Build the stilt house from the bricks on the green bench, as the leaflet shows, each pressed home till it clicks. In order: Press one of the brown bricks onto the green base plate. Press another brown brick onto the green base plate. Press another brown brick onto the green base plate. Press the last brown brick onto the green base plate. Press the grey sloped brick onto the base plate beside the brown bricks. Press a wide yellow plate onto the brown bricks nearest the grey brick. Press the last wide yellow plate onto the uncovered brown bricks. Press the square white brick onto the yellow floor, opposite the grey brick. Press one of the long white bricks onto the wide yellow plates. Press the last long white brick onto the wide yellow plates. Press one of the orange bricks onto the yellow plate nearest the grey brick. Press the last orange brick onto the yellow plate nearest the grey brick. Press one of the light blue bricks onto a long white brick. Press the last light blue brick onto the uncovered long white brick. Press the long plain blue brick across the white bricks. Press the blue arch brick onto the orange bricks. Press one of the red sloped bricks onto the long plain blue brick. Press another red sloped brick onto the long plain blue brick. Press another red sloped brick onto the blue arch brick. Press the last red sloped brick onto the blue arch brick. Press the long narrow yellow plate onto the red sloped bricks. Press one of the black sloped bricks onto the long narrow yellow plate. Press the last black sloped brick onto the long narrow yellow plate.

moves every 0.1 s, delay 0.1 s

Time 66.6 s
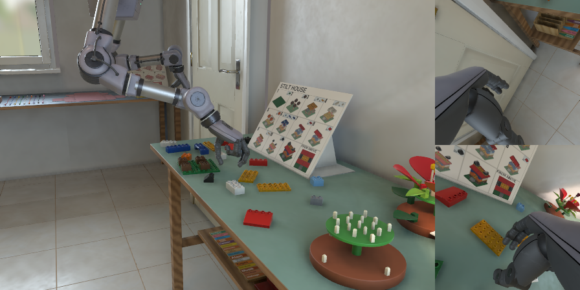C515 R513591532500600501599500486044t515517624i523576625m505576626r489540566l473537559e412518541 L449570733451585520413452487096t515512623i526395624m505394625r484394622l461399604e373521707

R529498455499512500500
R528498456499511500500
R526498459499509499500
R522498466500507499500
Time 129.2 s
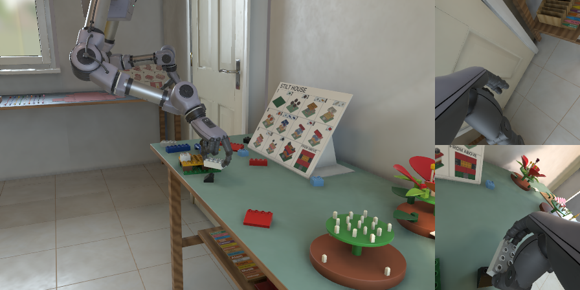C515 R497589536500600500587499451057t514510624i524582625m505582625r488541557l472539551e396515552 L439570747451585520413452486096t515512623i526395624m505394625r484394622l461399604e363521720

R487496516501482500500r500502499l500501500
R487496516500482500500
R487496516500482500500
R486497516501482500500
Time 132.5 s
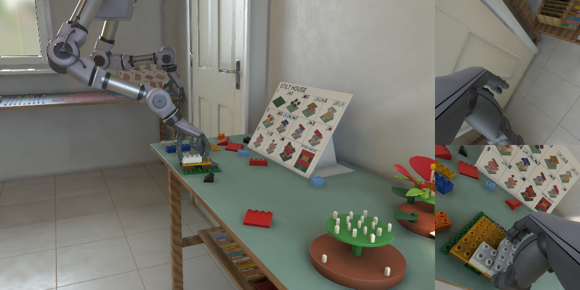C515 R478595561501600497597499524057t516509624i524582625m505581625r488543555l472540551e381512555 L439570746451585520413452487096t515512623i526395624m505394625r484394622l461399604e363521720

hold
hold
R498505500t502533494i499485498m500485497
R499500500t501511500i500495500m500495500
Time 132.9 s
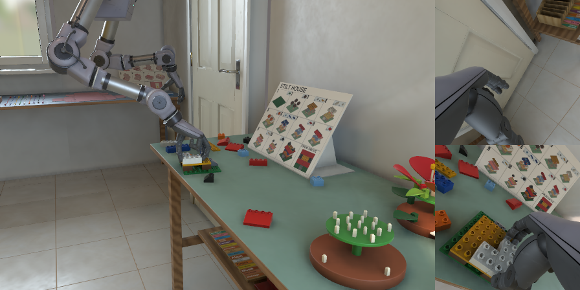C515 R478595561501600497597499524057t515509624i524582625m505581625r488543555l472540551e381512555 L439570746451585520413452487096t515512623i526395624m505394625r484394622l461399604e363521720

R500500500t500499500i500501500m500499500
Rm500500499
Rt500500499i500501500m500501500
Ri500501500m500501500
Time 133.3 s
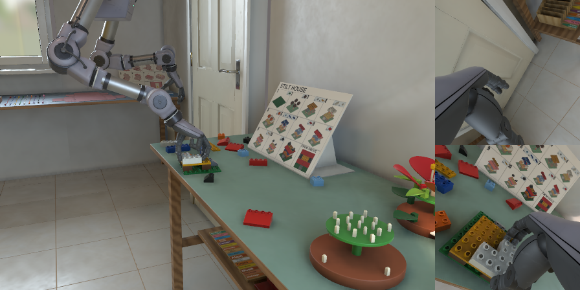C515 R478595561501600497597500524062t515506624i524584625m505583625r488543555l472540551e381512555 L439570747451585520413452486096t515512623i526395624m505394625r484394622l461399604e363521720

Rt500498500i500503500m500503500
Rt500494500i501507500m500507500r500499503l500499502
Rt500493500i501509500m500509500r500499505l500499504
R500494500t500497501i500505500m500506501r500499505l500499504
R500486500t500501501i500501500m500501501r500499505l500499505
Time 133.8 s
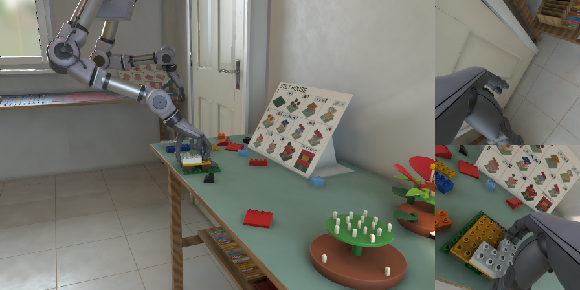C515 R478595561501600497597500524076t515501624i525592625m505591625r488542559l472539554e381512554 L439570747451585520413452486096t515512623i526395624m505394625r484394622l461399604e363521720

R499484502500501500500t500501500i500501500m500501500r500499505
R498487505500504500500i500501500r500498504l500499503
R497492509500507500500m500501500r500499503l500499502
R496496513501509500500
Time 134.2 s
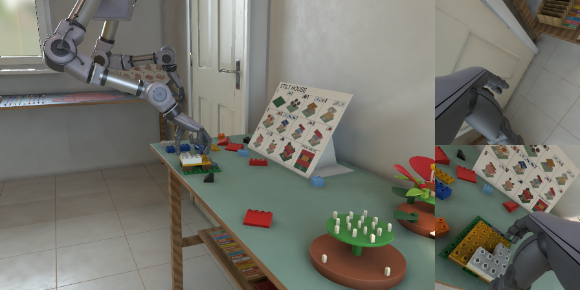C515 R478589562501600497598500520076t515501624i525593625m505593625r489541565l473538558e378510554 L439570746451585520413452487096t515512623i526395624m505394625r484394622l461399604e363521720

R495499516501512500500i500499500r500500501
R494502518501515500500
R494503519502515500500
R495503518502513500500
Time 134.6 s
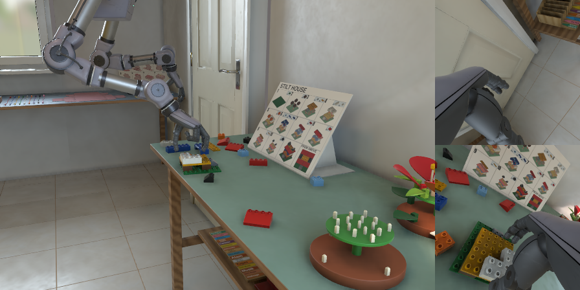C515 R476589569500600498600500501076t515501624i525592625m505593626r489540566l473538559e374515568 L439570747451585520413452486096t515512623i526395624m505394625r484394622l461399604e363521720

R496503516501511500500
R496503514500508500500
R497502510500505500500
hold
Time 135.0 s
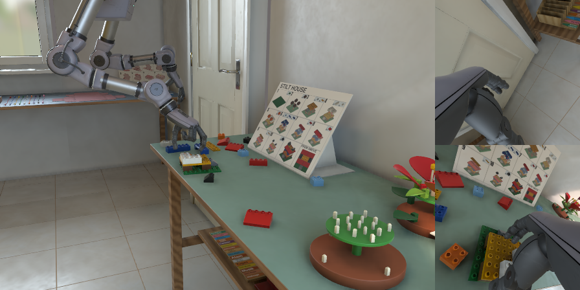C515 R474590576500600500599500487076t515501624i525592625m505593626r489540566l473538559e372518579 L439570747451585520413452486096t515512623i526395624m505394625r484394622l461399604e363521720

hold
R500500499
hold
B500501500
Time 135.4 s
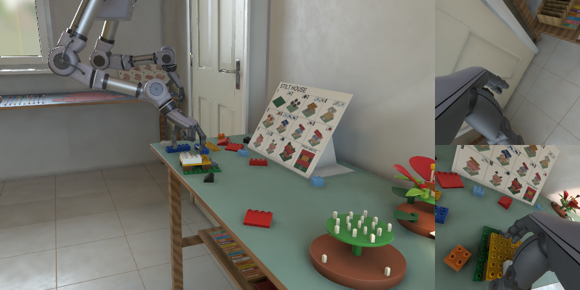C515 R474590577500600500599500486076t515501624i525592625m505593626r489540566l473538559e372518580 L439570746451585520413452486096t515512623i526395624m505394625r484394622l461399604e363521720

B498507500
B494518500
B489531500
B484543500
